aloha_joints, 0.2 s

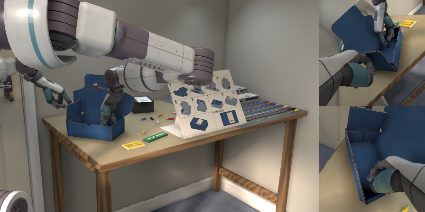R joints 77 49 -85 104 62 -64 25, 613 -171 44, -29 -18 -94, 78 52 -34, 0, tips 44 96 117, 39 133 151, 7 50 80. L joints 60 45 -58 105 64 -59 -10, 662 113 103, 5 4 -100, -53 85 0, 0, tips 45 -95 117, 40 -136 150, 8 -50 80. Torso joints 540. Base. Camera -805 -580 557, 96 13 -26, 14 -99 1
[1.052, 0.793, -1.020, 1.831, 1.125, -1.023, -0.176, 0.00, 0.045, -0.095, 0.117, 0.040, -0.136, 0.150, 0.008, -0.050, 0.080, 1.340, 0.859, -1.486, 1.823, 1.089, -1.115, 0.442, 0.00, 0.044, 0.096, 0.117, 0.039, 0.133, 0.151, 0.007, 0.050, 0.080, 0.540, 0.000, 0.000, 0.000]

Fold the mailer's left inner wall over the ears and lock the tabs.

[1.158, 0.705, -1.075, 1.730, 1.225, -1.159, -0.381, 0.00, 0.044, -0.095, 0.117, 0.040, -0.136, 0.149, 0.008, -0.050, 0.080, 1.348, 0.838, -1.501, 1.796, 1.110, -1.156, 0.424, 0.00, 0.044, 0.096, 0.117, 0.041, 0.131, 0.152, 0.007, 0.050, 0.080, 0.539, 0.000, 0.000, 0.001]
